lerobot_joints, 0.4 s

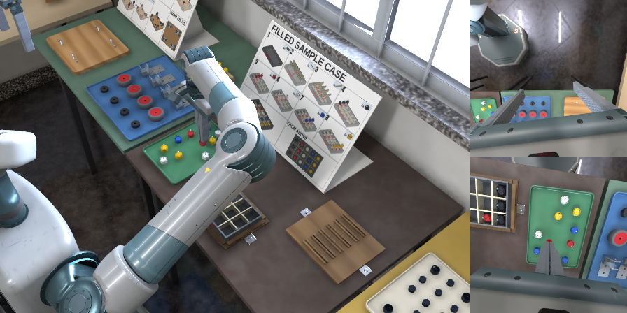R joints 118 10 -104 85 -62 84 -102, 598 27 55, 1 0 -100, 14 99 0, 2. L joints 14 136 6 98 138 -102 10, 353 505 276, 0 0 -100, 0 100 0, 128. Torso joints 379. Base. Camera -54 -776 1093, 47 49 -74, 71 -70 -1
{"right_j1.pos": 118.4, "right_j2.pos": 9.9, "right_j3.pos": -104.1, "right_j4.pos": 84.5, "right_j5.pos": -61.6, "right_j6.pos": 84.5, "right_j7.pos": -102.0, "right_grip.pos": 1, "left_j1.pos": 14.1, "left_j2.pos": 135.6, "left_j3.pos": 5.8, "left_j4.pos": 97.8, "left_j5.pos": 138.3, "left_j6.pos": -102.3, "left_j7.pos": 9.8, "left_grip.pos": 100, "t1.pos": 378.5, "forward.pos": 0.0, "left.pos": 0.0, "turn_left.pos": 0.0}

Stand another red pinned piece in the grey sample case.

{"right_j1.pos": 122.8, "right_j2.pos": 20.1, "right_j3.pos": -103.5, "right_j4.pos": 97.5, "right_j5.pos": -60.2, "right_j6.pos": 85.0, "right_j7.pos": -99.4, "right_grip.pos": 0, "left_j1.pos": 14.1, "left_j2.pos": 135.6, "left_j3.pos": 5.8, "left_j4.pos": 97.8, "left_j5.pos": 138.3, "left_j6.pos": -102.3, "left_j7.pos": 9.8, "left_grip.pos": 100, "t1.pos": 378.5, "forward.pos": 0.0, "left.pos": 0.1, "turn_left.pos": 0.0}
